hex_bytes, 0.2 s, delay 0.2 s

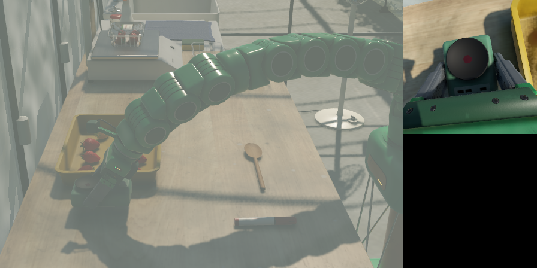R -234 700 1131, -59 81 -1, -4 -2 100, 79. Camera 745, 1 44 90, 100 -1 0

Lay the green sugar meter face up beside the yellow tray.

7DE7FB82E7F680080B546
